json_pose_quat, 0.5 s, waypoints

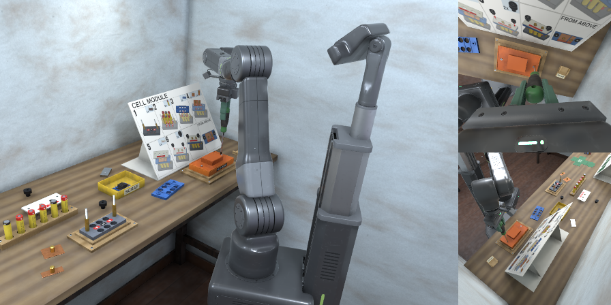R 261 -496 1030, 1 0 -100, -10 -99 0, 31. Base. Camera 15 1059 1587, 12 -90 -41, -98 -17 8
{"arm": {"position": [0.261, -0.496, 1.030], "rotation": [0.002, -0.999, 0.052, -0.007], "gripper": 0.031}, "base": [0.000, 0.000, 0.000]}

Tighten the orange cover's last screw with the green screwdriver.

{"arm": {"position": [0.258, -0.497, 1.028], "rotation": [0.002, -0.972, 0.236, -0.001], "gripper": 0.022}}
